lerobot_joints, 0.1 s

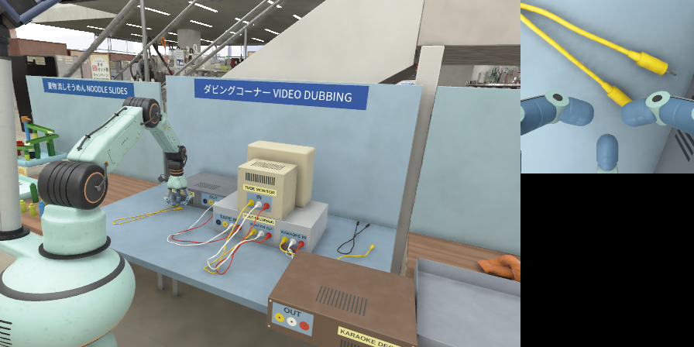R joints -16 54 73 -2 47 39, 577 178 35, 0 0 -100, 93 -36 0, 25, tips 0 -20 132, 17 11 132, -18 11 133. Torso joints 295. Base. Camera -498 -753 622, 87 41 -29, 44 -90 4
{"j1.pos": -16.4, "j2.pos": 54.0, "j3.pos": 72.9, "j4.pos": -2.3, "j5.pos": 46.9, "j6.pos": 39.1, "grip.pos": 18, "thumb_x.pos": 0.0, "thumb_y.pos": -20.5, "thumb_z.pos": 132.4, "index_x.pos": 17.5, "index_y.pos": 10.7, "index_z.pos": 132.2, "middle_x.pos": -18.1, "middle_y.pos": 10.5, "middle_z.pos": 132.8, "t1.pos": 294.6, "forward.pos": 0.0, "left.pos": 0.0, "turn_left.pos": 0.0}

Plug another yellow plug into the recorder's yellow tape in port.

{"j1.pos": -16.5, "j2.pos": 54.3, "j3.pos": 72.4, "j4.pos": -2.5, "j5.pos": 47.3, "j6.pos": 39.4, "grip.pos": 18, "thumb_x.pos": 0.0, "thumb_y.pos": -20.8, "thumb_z.pos": 132.0, "index_x.pos": 17.4, "index_y.pos": 10.7, "index_z.pos": 132.2, "middle_x.pos": -18.0, "middle_y.pos": 10.4, "middle_z.pos": 132.8, "t1.pos": 294.7, "forward.pos": 0.0, "left.pos": 0.0, "turn_left.pos": 0.0}
